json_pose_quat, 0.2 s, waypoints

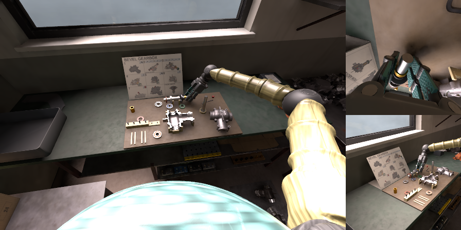R 886 -138 60, -7 55 -83, -99 -12 1, 32. Base. Head -2 49. Camera 129 -3 735, 66 -2 -75, -3 -100 0
{"arm": {"position": [0.886, -0.138, 0.060], "rotation": [0.189, -0.714, 0.637, 0.219], "gripper": 0.032}, "base": [0.000, 0.000, 0.000], "head": [-0.031, 0.851]}

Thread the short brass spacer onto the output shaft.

{"arm": {"position": [0.884, -0.129, 0.060], "rotation": [0.191, -0.714, 0.636, 0.221], "gripper": 0.021}}
